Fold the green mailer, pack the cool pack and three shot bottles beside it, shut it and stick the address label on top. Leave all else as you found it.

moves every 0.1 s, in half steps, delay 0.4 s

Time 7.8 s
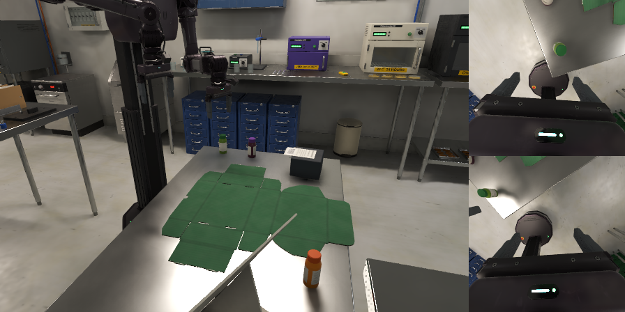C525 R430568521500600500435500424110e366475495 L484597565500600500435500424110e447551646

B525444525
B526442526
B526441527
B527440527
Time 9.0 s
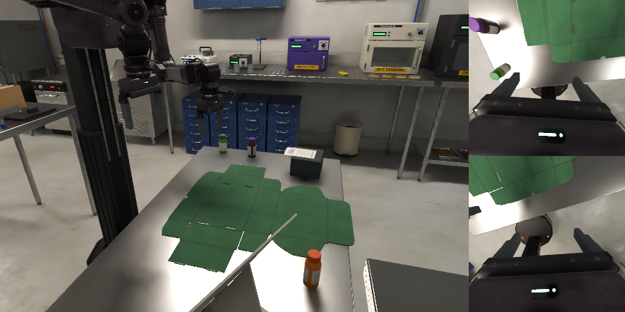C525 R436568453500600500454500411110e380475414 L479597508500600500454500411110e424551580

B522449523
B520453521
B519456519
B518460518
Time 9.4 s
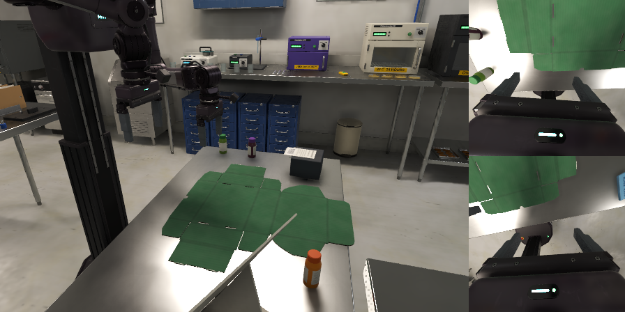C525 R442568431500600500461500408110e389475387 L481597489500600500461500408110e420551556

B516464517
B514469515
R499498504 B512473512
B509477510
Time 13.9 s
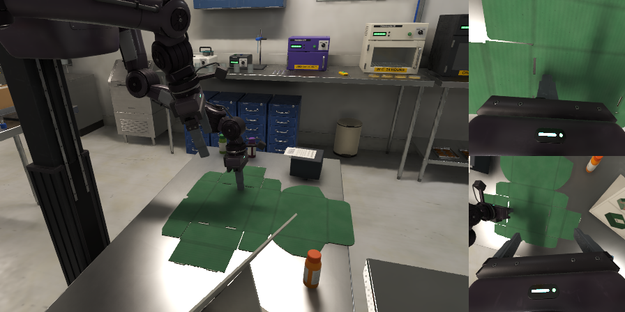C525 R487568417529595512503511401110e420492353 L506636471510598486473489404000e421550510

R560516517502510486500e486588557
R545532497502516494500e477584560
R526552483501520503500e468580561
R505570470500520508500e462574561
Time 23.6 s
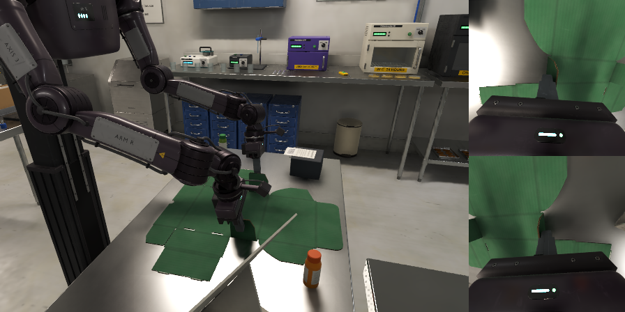C525 R504625405519596521476525406000e413540394 L520625468508596473477475406000e433547509

R501524509 L497522491
R497510503 L497512497
R495506503
hold
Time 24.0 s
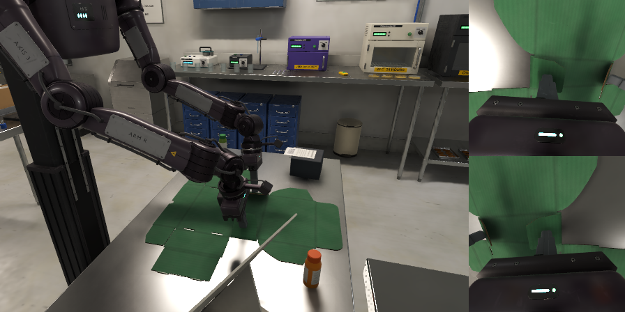C525 R507632416519596521476525406000e418539400 L517632458507596472477474406000e436545506

L496506501
hold
R495486503499500502500 L495486503502500501500
R494444500492500506500 L496444507510500501500
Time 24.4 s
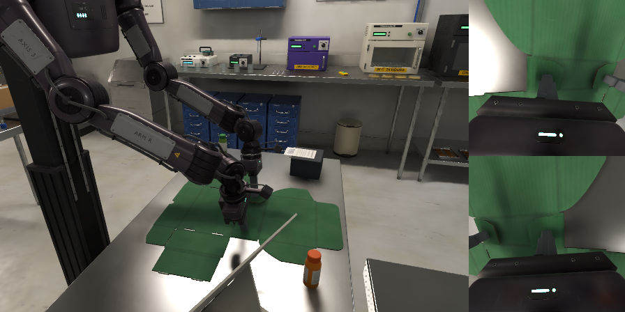C525 R507634416520596521476525406000e421537401 L517634457508596472477474406000e438543505

R495408496487500507500 L499408510515502500500
R489404494487500507500e490504491 L496404513515502500500
R476426497486500506500 L483428520515500498500
R455462496484500503500 L464464528516500495500
R428494494482500503500 L439496540517500493500
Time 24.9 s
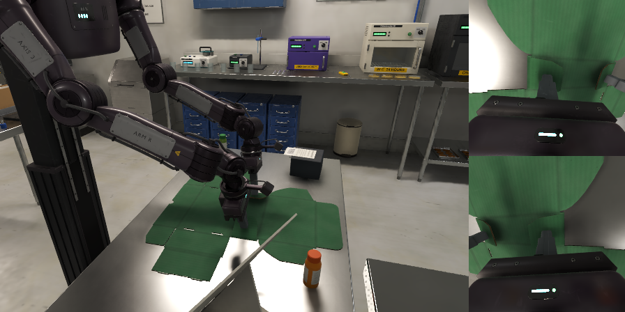C525 R507630417517597518476522406000e418539400 L517630457507597475477477405000e435545506

R402514492481500500500 L416514553517500493500
R390520484484500499500 L409520564514500494500
R387522473 L415522576508500496500e433506573
R394522463497500501500 L424524583
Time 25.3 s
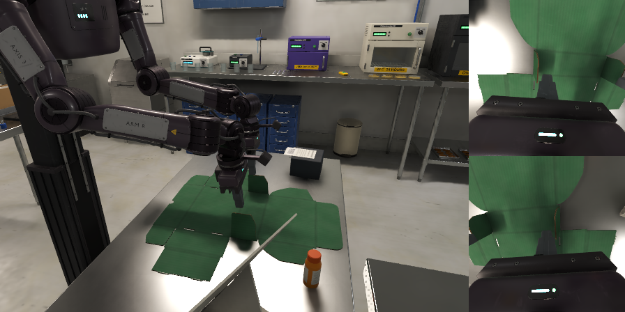C525 R502615416514599508475511404000e411543399 L514614461509599486476489404000e429548510

R398526457 L427526584
R400526458 L429528585
R399528460 L432530583
R408536465 L437536574
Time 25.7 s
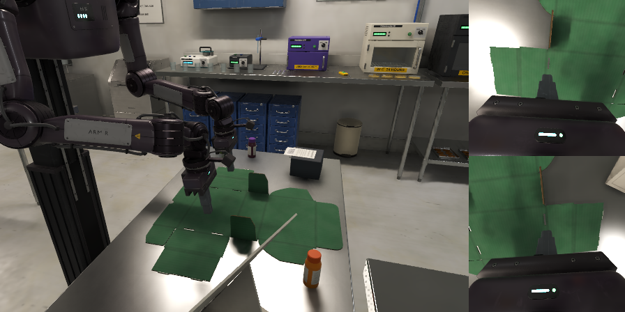C525 R480618412514599497475501403000e390548393 L495618475514599496476500403000e413552526

R425550472 L448550559
R449554482 L464556541
R473548492e498490480 L481548521
R493532502 L493532502
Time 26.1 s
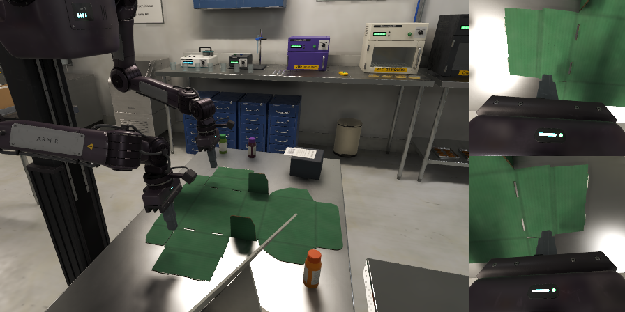C525 R457624403513599497475500403000e370545384 L480624493514599496476499403000e396549538

R502512513 L495512488
R504502522 L494504479
R504502528 L491504474
R505496525 L493496477
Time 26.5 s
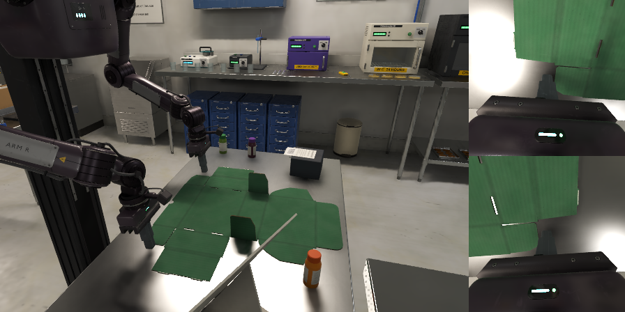C525 R445635399513599497475500403000e364541377 L471635503514599496476500403000e390547543

R503482518504500499500 L495484484496500501500
R503466518507498498500 L495468484494500500500
R501456523508498496500 L490456480491502501500
R500470515 L492468487
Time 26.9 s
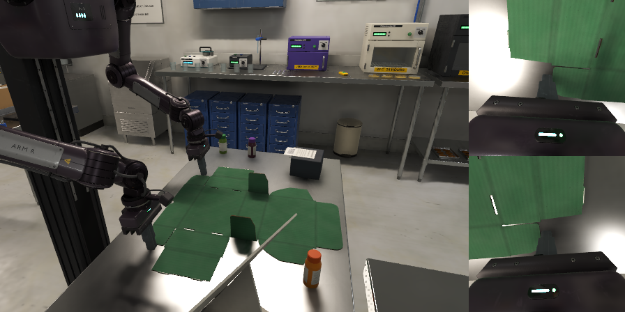C525 R446636401513599496475499403000e365542378 L471636500514599497476500403000e392547543

R494502494503500499500 L499502510497500501500
R491528481499500502500 L504530522502500501500
R496538486497500501500 L505538516503500499500
R501530503 L500530500
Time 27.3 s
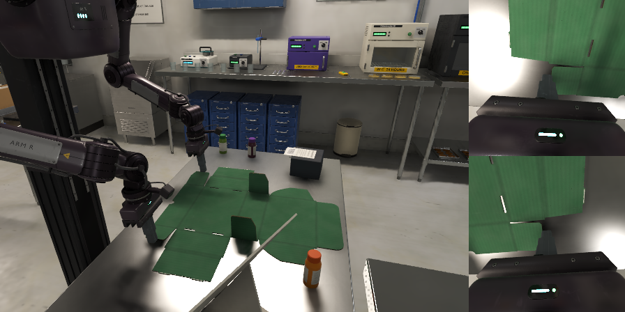C525 R447631402514599497475501403000e363542378 L471631499513599495476498403000e389547542

R503510518503500499500 L495510484496500499500
R503488524509500497500 L493488477489500501500
R504470522518500495500 L494468479484500505500
R506454529523498493500 L491454470477502505500e471502447
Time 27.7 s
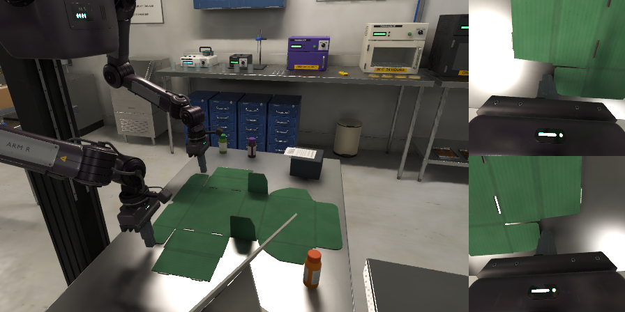C525 R446635400513599497475501403000e363541378 L471635501513599496476499403000e390547543

R508452542525498493500 L488452458475502505500
R511460558523500495500 L483462447477500505500
R515472574518500495500 L479476433484500505500
R516486568511500497500 L483488434489500503500
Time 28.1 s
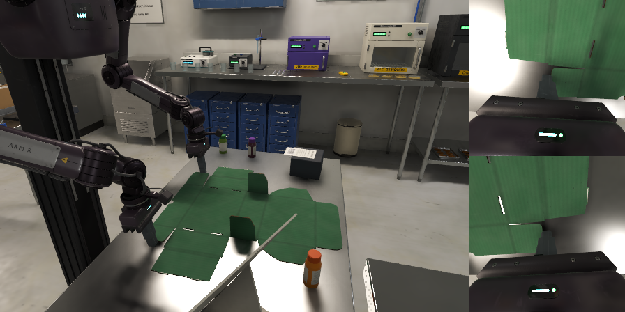C525 R446633402515599503475507403000e362542379 L471633499512599490477493403000e388547539

R516496562507500498500 L485496441
R511510558 L483510447496500501500
R510522555 L485522449
R510534547 L487532454
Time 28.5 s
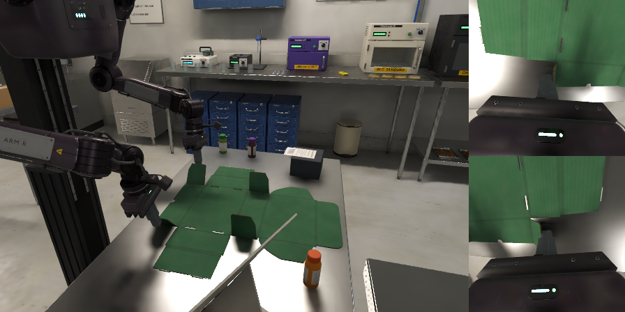C525 R449625413519597518476522406000e361543382 L468625488508597475477478405000e383548527

R506540533 L489540467
R504536520 L494536479
R501526511 L497524491
R498514506 L497512497
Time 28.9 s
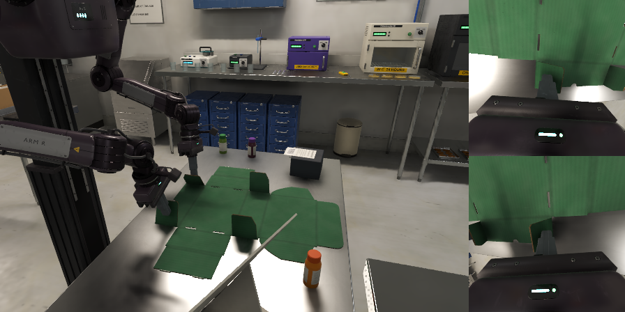C525 R452627426520596521476525406000e364546388 L465627476507596472477474406000e384548527

hold
hold
R497464501496500505514 L499464504508522496510
R497424501491498508527 L501420511516542490514
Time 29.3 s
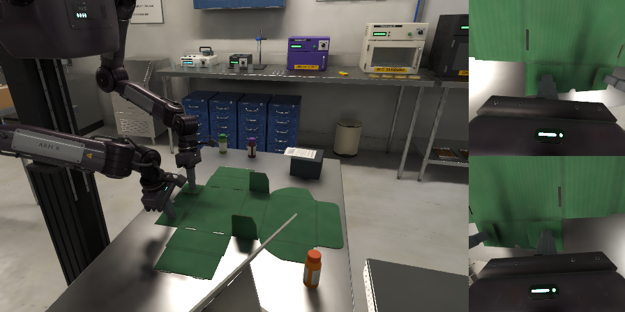C525 R454634431519596521476525406000e368547390 L464634471507596472477474406000e388549528

R498408499487498507500 L503404516518548489500
R494418498486500504532e497506522 L502418513516546490527
R490442493483502493500e488488471 L516448497507548490500
R482470490481502479519e482464410 L532480479500550492526
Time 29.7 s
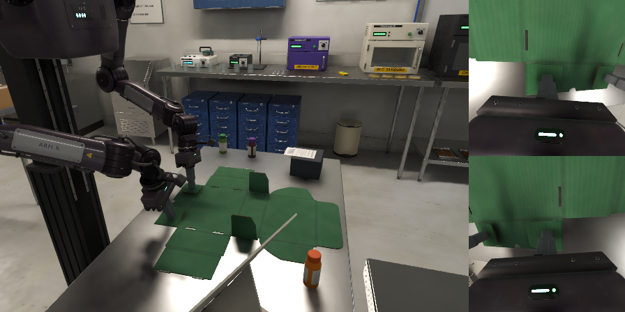C525 R453632431518596520476524406000e367548390 L463631471507596474470477407000e388549530

R478490491484502476500e495448383 L534500473495542494500
R478500491487502475500e518442390 L527506475495534494500
R475504492487502475500 L524506478495530494500
R475506494487502475500 L524506482495530496516
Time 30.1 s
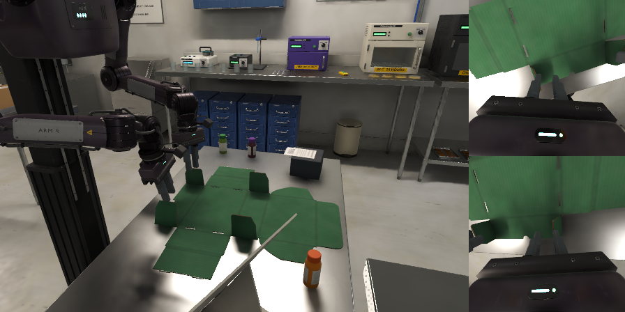C525 R453615430518598509476514404032e365547391 L466615472507598481438490423027e390549533

R477506495488502473500 L527508481493532496500
R476508490488502473503 L529510475492536493500
R476510488487502475500 L531510474494538494500
R487516489488502479496 L537512470492544493516
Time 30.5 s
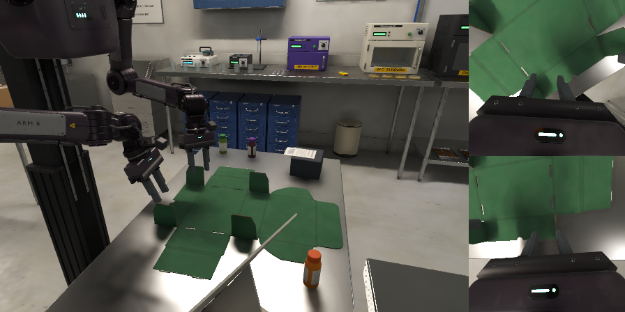C525 R448615428536593498476507403037e368536368 L472616466505597477418491444042e398551528

R505526491492502487500 L546514462490554491500
R521534494496502492486e516514516 L548520461490560491516
R529540494 L548526461490558491500
R525534495 L537538470492546493500
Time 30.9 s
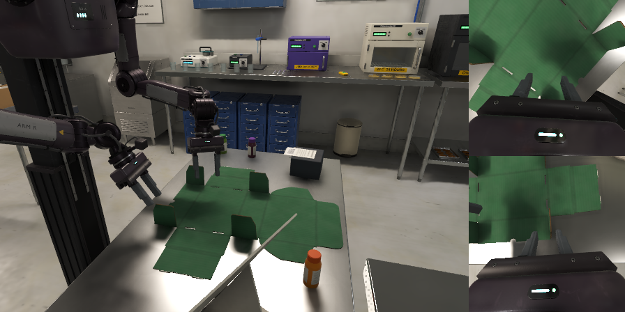C525 R444616426551585490477503403037e377533364 L478618462502596471407492465058e408552524

R509516499 L519556485495526496500
L504562495499510497500
L497554501
R496498501500500500474 L497536503498500499503
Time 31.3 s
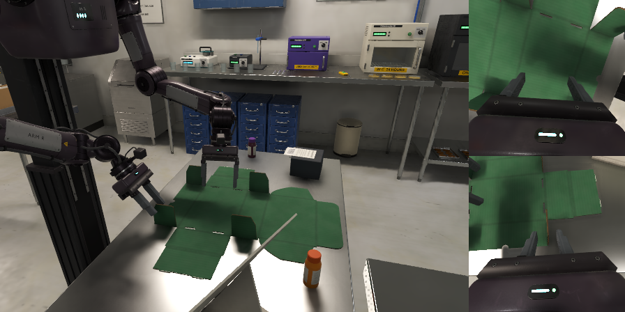C525 R447624424559580485476500403032e381536367 L489623452494593465401498512088e428549520

L497518501
L497518503
hold
R507498498501500509500
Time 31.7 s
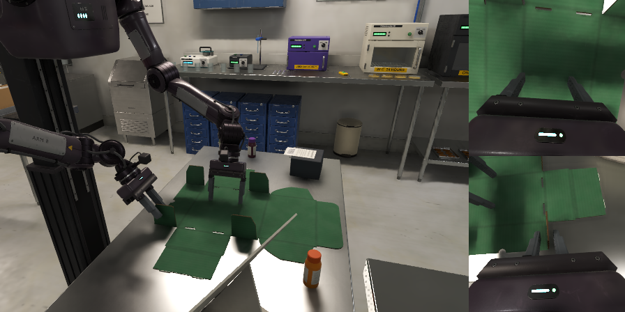C525 R449626423558580485476500403026e381537368 L493635449491593464403500525088e438546517

R513494498505500525500
R518490497506500533500
R522490496509500532500e460510513
R525490495509500530500e454528540
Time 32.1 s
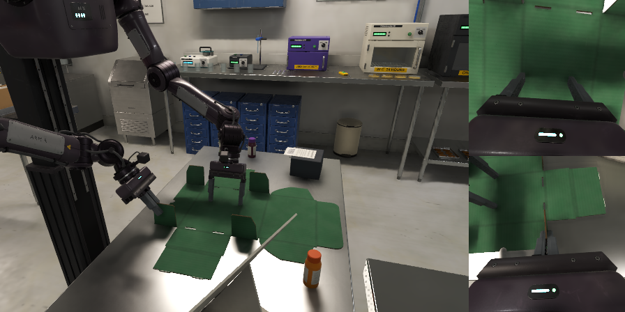C525 R448626424559580486476500403002e381536368 L493635449491592463403500525089e439545516

R527492494509500530500 L493518502502500501500
R530492493509502532500
R530494491508502534500
R533496489509504538500 L492518504
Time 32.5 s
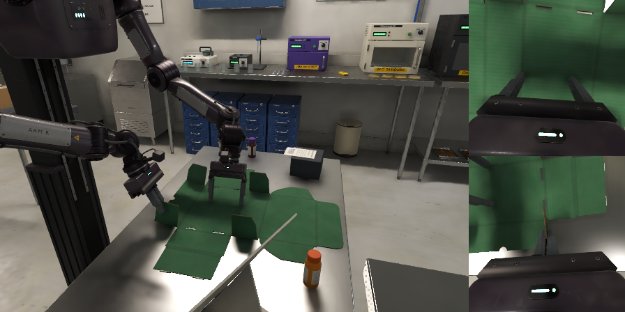C525 R451624423539591490476499403003e375536367 L493635449491592463403500524091e439545516

R531498489511504539523
R520502496507502525500
hold
hold
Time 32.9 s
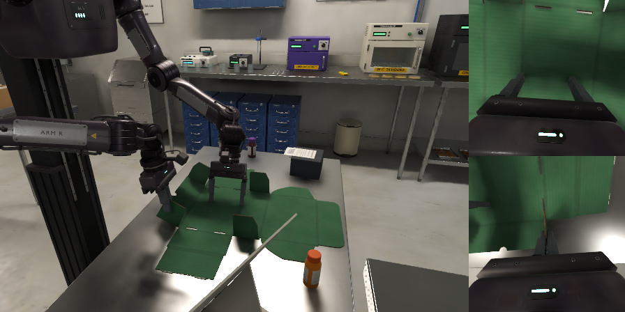C525 R455622422513599496477499403002e371547388 L493635449491593463403500524091e439545516

hold
hold
R504498499
R532496491499502496500
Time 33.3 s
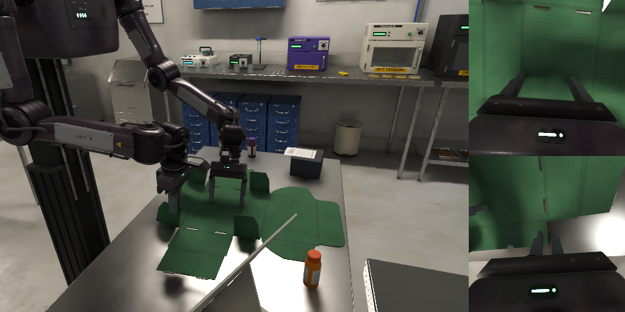C525 R459622421493600502476500403022e382552409 L493635449491592463403500524091e439545516

R563494480498502493496
R563496472498500493500
R546498466498498493491
R521502448500500494500 L491518503
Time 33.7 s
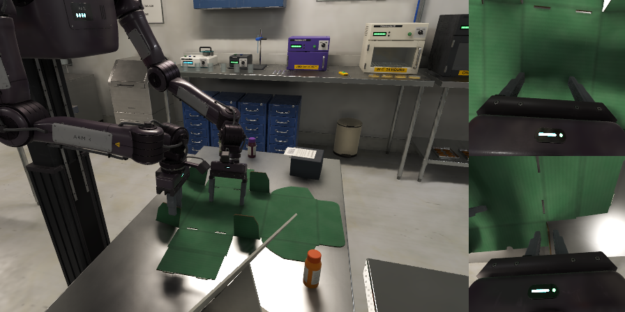C525 R459622421494600501476500403025e381552408 L493635449491592463403500524091e439545516

R503506430499500496486
R491510415499500497500
R490510407499500496497e492492453
R488510404
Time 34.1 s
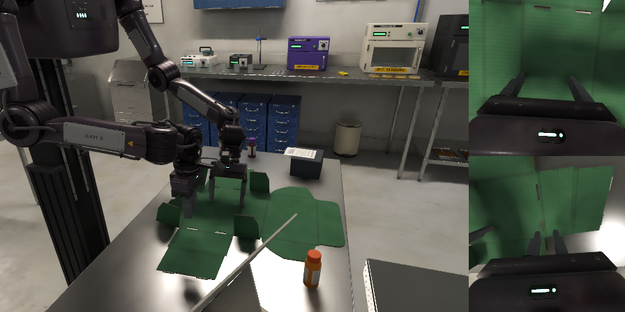C525 R471621415499600500476499403025e390550403 L493635449491592463403500524091e439545516

R489510402499500497494
R488512404499500497500
R489510408499500496500
R493504441
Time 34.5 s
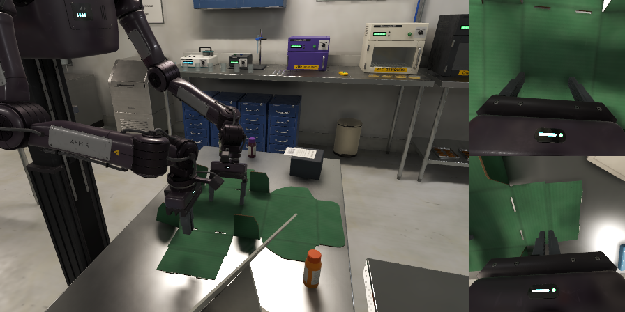C525 R471623397502600499475500403007e388549395 L493635449491592463403500524091e439545516

R498500479
hold
hold
hold
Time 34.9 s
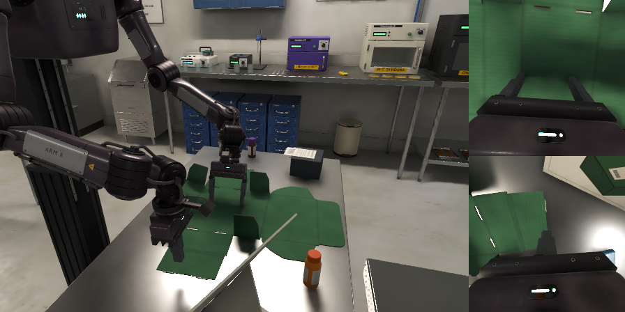C525 R468625376505600499476500403000e386546385 L493635449491593463403500524091e439545516

hold
R499502502
hold
hold
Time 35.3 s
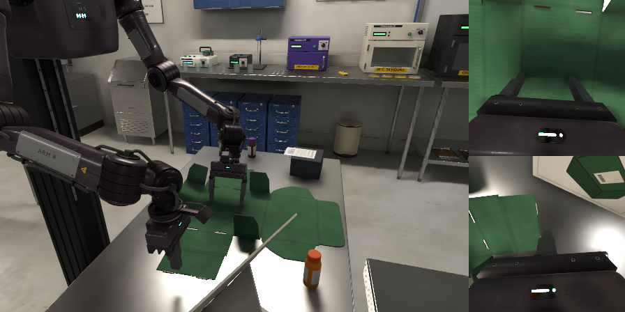C525 R468625373505600499476500403000e386546384 L493635449491593463403500524091e439545516

hold
R508532500500498500500
R515562500500496500500
R511556499
R504534501
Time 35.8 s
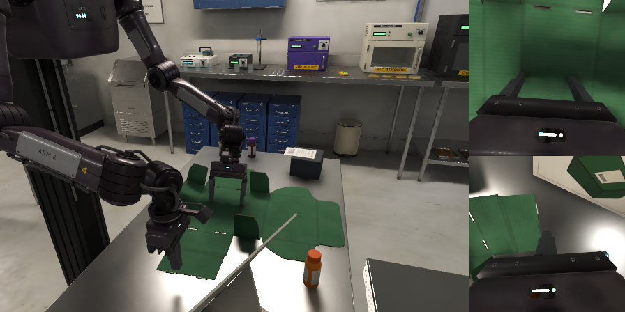C525 R468626373505600499476500403000e386546384 L493635449491593463403500524091e439545516

R503516509
R503506518
R505506525
R504504526
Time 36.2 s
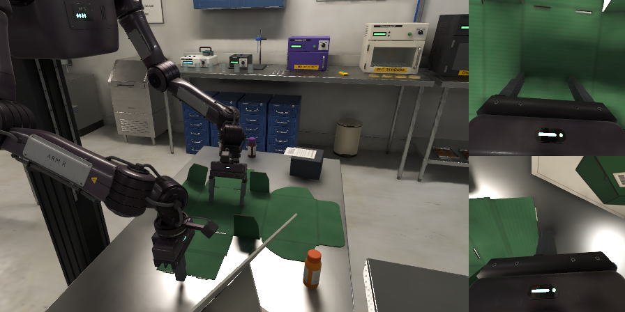C525 R470634373505600499477500403000e390544383 L493635449491593463403500524091e439545516

R502498521507500498500
R502488515514500496500
R502474515524500491500
R504462522533500483500
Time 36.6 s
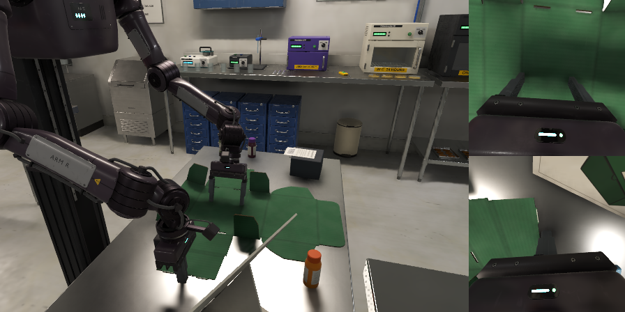C525 R470637374505600498477499403000e391545384 L493635449491593463403500524091e439545516

R506456533538502478500
R510460547542502473500
R512486556541504471500
R512514562540506473500
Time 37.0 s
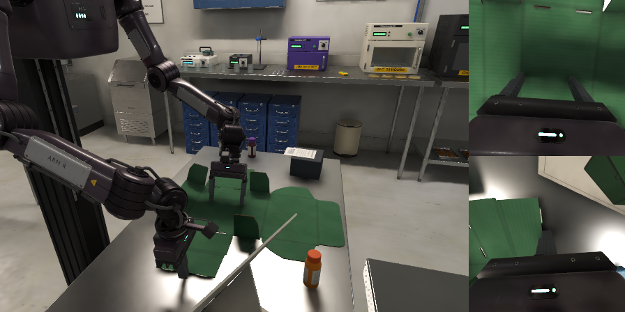C525 R471634376508599507477509403000e390545384 L493635449491593464403500524091e439545517

R511534552532508479500
R508536540522508482500
R505506544
R509458538501502498500
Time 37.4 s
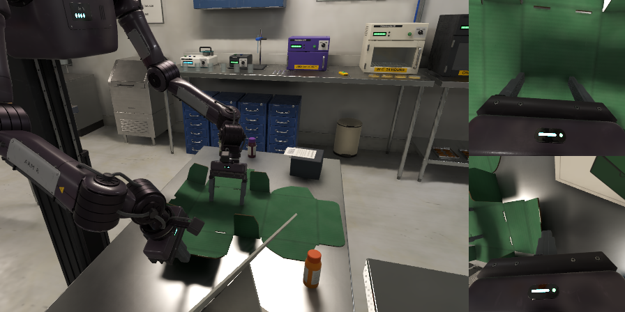C525 R472627382526590533479539410000e386546386 L493635450491593464403500524091e439545517

R509432537496500501500
R508438547496500501500
R513446559500500500500
R514452563501498498500
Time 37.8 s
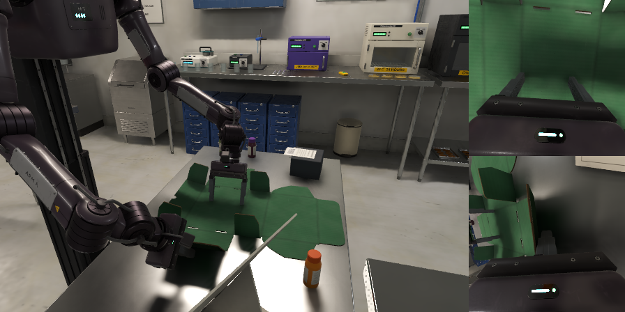C525 R474631391539579547481557420000e385548390 L494635450491593464403500524091e439545517

R506436542489494494500
R497418516473490492510
R492422506469488490506
R489438507471484493516
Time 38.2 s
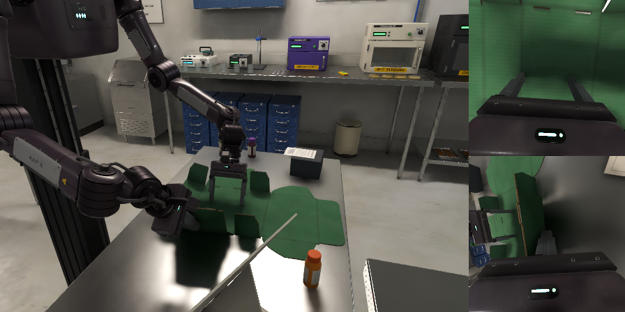C525 R476617401539581545481555418000e380550395 L494635450491593464403500524091e439545517

R483468522470474495500
R476498536470464497533
R469516545466456500500
R465522550465454499540
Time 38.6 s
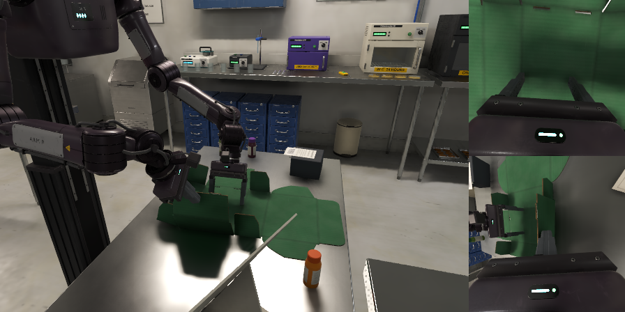C525 R476602406541585534489542410000e374550398 L494635450491593463403500524091e439545516

R465524552465452499540
R467524552462452501540
R467524551463452499540
R467524551465452499540
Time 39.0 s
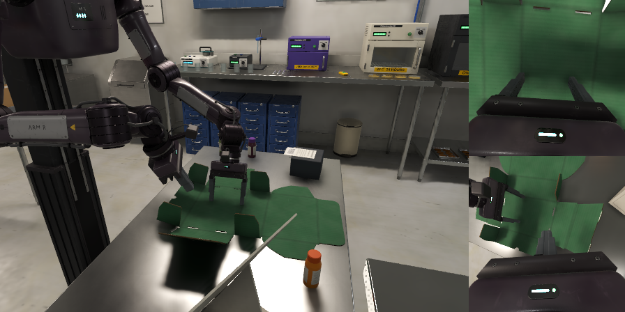C525 R471599414536591522514518403000e371549395 L494635450491593464403500524091e439545516

R468526549465450499539
R470530549466450500533
R472538544470448501500
R475546540473446500507
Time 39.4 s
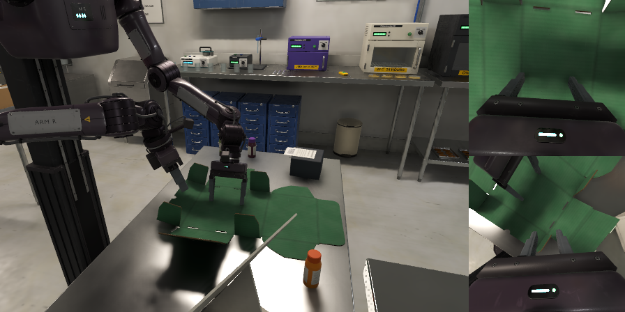C525 R464605425530595508549491413045e370546385 L494635450491593463403500524091e439545516

R478554535477444499500
R483554528481446500500
R489534515489466501500
hold
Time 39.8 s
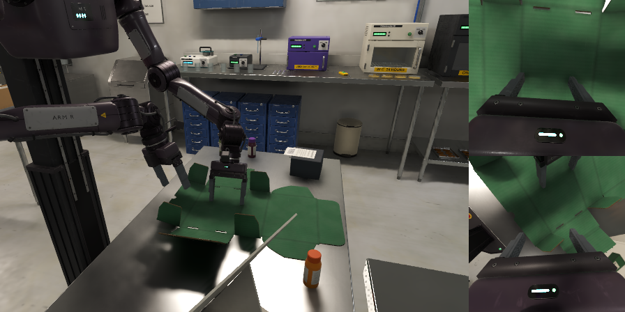C525 R458611436530595494577472443093e382541375 L494635450491593463403500524091e439545516

R496502501
hold
R500504500500500500500
R504522501
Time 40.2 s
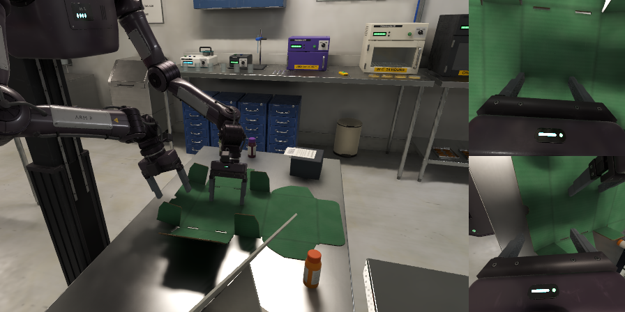C525 R455621441533594492591465478095e396537373 L494635450491593463403500524091e439545516

R506540502
R506544502502498501500
R510536503
R521522500500500500500
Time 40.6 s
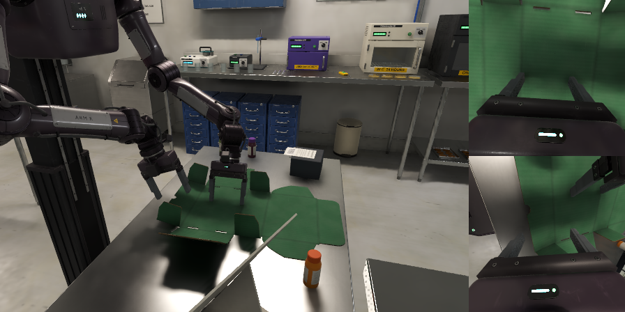C525 R454622441533594492591466479095e397537373 L494635450491593463403500524091e439545516

R532506499
R530482497
R525464495
R532456493502502507500
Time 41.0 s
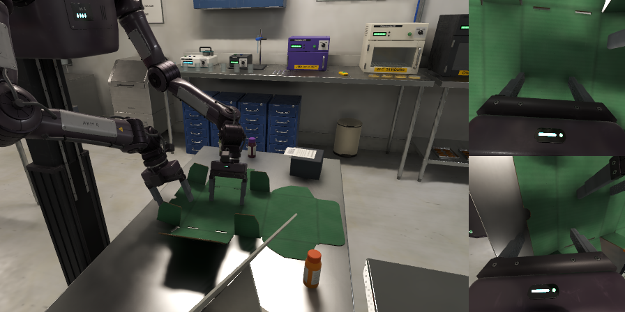C525 R456630442533594493592466479095e400538375 L494635450491593463403500524091e439545516

R541460490504500514500e496514526
R548472488505500523500e510520549
R550484488506502529500
R545500489507502530500
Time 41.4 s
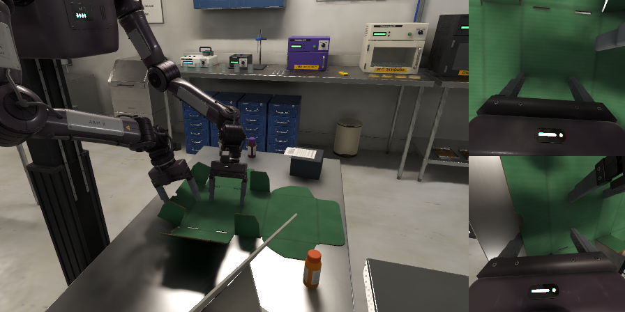C525 R461628442532594492592467479096e400539377 L494635450491593463403500524091e439545516

R538518491507500525500
R526540491505500518500
R513556493502502513500
R506556495502500507500
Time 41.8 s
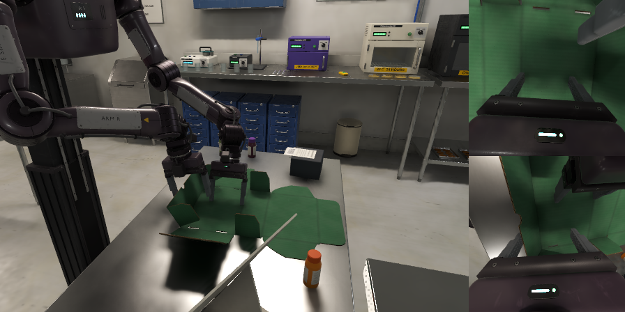C525 R470622439515599496596484478096e402543388 L494635450491593463403500524091e439545516

R505548497501500503500
R503536499
R500526500500500500500 L492514500
R498522499 L499492504503500497500
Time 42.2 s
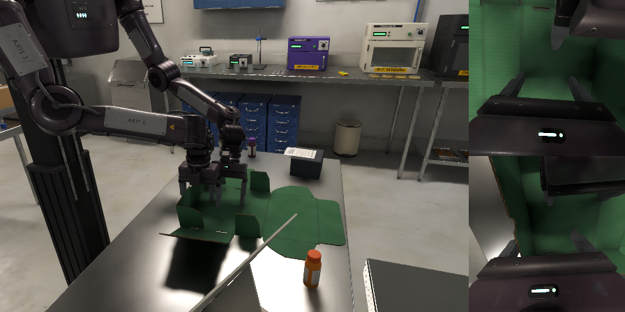C525 R475630438499600500597501478096e412542397 L494635450491593463403500524091e439545516

R498522499 L510470507508500496500
L546470514516498490500
L570490524523496486500
L587502531531496482500
